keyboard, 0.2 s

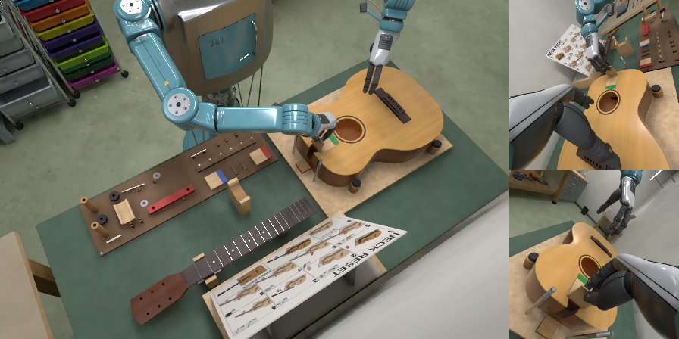R 196 924 570, 6 100 2, 87 -7 48, 0, tips 16 38 124, 24 51 125, 6 52 125. L 352 860 752, 0 100 0, 23 0 97, 96, tips 15 12 123, 21 -106 124, 4 -106 125. Base. Camera 1089, 0 89 45, 100 0 0

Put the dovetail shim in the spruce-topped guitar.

R> f15
